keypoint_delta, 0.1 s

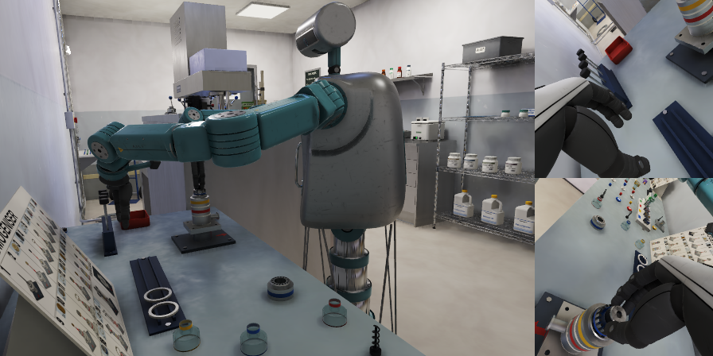R -219 204 1079, 1 100 0, 19 0 -98, 19, tips 15 30 125, 24 63 126, 6 63 125. L -359 241 836, 0 100 0, 45 0 -90, 52, tips 15 -13 125, 24 -80 126, 7 -80 126. Base. Camera 393, -1 18 98, 100 3 0

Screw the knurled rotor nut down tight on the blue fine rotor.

R500500500507499486490500517t502514495i498493498m499494497 L500499500503501496499501504t500500500i500500500m500500500 B500500500
